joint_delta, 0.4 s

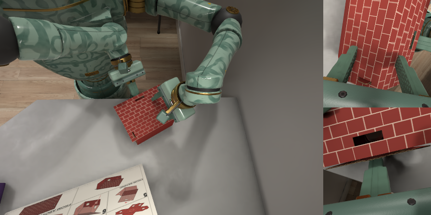R joints 133 -22 -109 111 -139 92 -77, 388 142 65, 67 11 -73, 17 -99 0, 0. L joints 104 49 -79 99 156 -118 17, 475 196 124, -26 -31 -91, -93 -17 32, 61. Torso joints 223. Base. Camera 664 85 632, -34 21 -92, 36 93 8

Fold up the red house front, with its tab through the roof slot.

R476498466469485471497500 L479529531585394554495500 B500500500
